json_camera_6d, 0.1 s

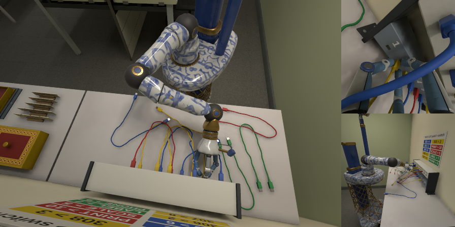R 137 246 630, -12 99 6, -91 -9 -40, 20, tips 0 -19 146, 14 8 146, -16 10 146. Base. Camera 1566, -5 -42 -90
{"arm": {"position": [0.137, 0.246, 0.630], "rotation": [0.393, 0.101, -0.914, -0.911, -0.089, -0.402], "gripper": 0.020, "thumb": [0.000, -0.019, 0.146], "index": [0.014, 0.008, 0.146], "middle": [-0.016, 0.010, 0.146]}, "base": [0.000, 0.000, 0.000]}

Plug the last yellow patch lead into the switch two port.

{"arm": {"position": [0.137, 0.238, 0.633], "rotation": [0.379, 0.159, -0.912, -0.920, -0.044, -0.390], "gripper": 0.026, "thumb": [0.000, -0.021, 0.147], "index": [0.018, 0.011, 0.147], "middle": [-0.018, 0.010, 0.147]}, "base": [0.000, 0.000, 0.000]}
